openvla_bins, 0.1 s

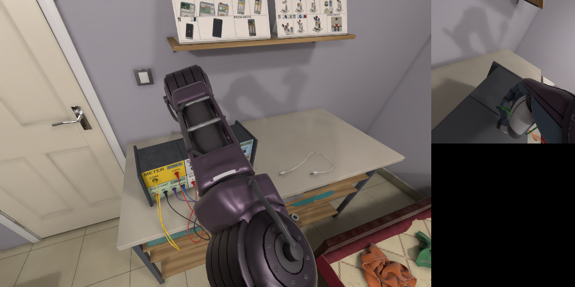R -8 -39 804, -10 61 79, 90 -28 33, 0, tips 10 30 91, 16 45 93, 5 38 52, -8 36 47, -19 35 43. Base. Head -66 39. Camera 1504, 0 -77 -63

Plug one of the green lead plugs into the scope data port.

127 128 129 128 128 128 0 128 128 128 128 128 128 128 128 128 128 128 128 128 128 128 128 128 128 128 128
